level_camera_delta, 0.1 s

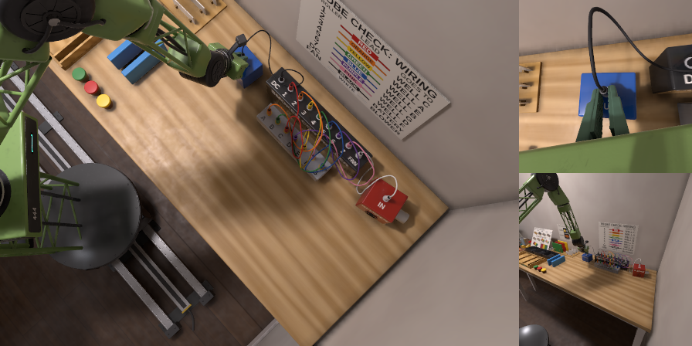R -80 1099 538, 37 80 48, 79 -1 -61, 11. Camera 1188, -3 99 17, 100 3 0

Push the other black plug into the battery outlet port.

R500513500499500501489
